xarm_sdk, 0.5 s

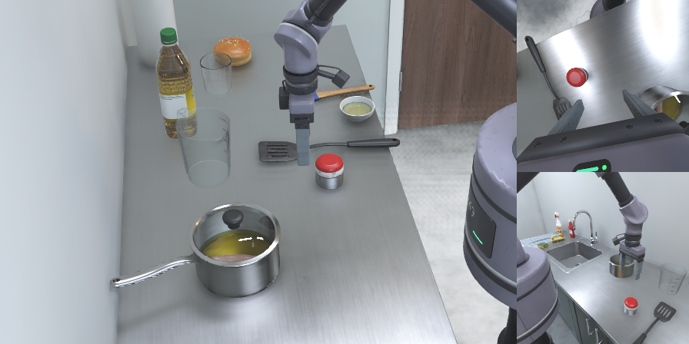R 447 -262 161, -1 1 -100, 15 99 1, 86. Camera 612 1128 1254, -4 -77 -64, -99 10 -6
arm.set_servo_cartesian([446.6, -262.3, 161.4, 179.6, -0.4, 171.4])
arm.set_gripper_position(666)

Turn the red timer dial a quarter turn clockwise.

arm.set_servo_cartesian([388.2, -321.8, 118.0, 180.1, -0.2, 171.4])
